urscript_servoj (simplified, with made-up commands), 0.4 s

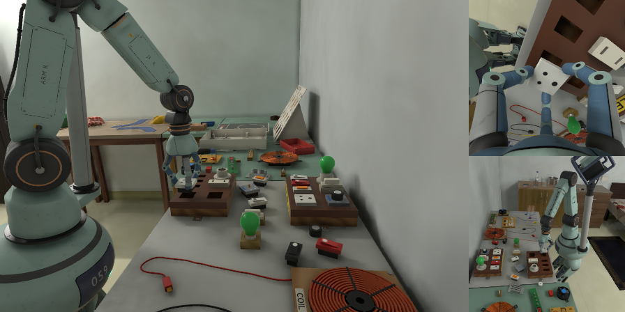R joints -43 5 132 -8 38 50, 237 226 102, 0 0 -100, 100 -2 0, 54, tips 0 -32 145, 33 17 146, -33 17 146. Torso joints 279. Base. Camera 498 -531 416, -13 95 -29, 99 12 -5
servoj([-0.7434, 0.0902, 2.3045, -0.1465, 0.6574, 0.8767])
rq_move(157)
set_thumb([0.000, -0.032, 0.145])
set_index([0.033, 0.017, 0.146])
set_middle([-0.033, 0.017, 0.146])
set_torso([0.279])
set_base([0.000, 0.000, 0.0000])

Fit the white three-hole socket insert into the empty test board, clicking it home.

servoj([-0.7580, 0.1155, 2.3077, -0.1400, 0.6318, 0.8710])
rq_move(183)
set_thumb([0.000, -0.026, 0.143])
set_index([0.017, 0.013, 0.142])
set_middle([-0.017, 0.013, 0.142])
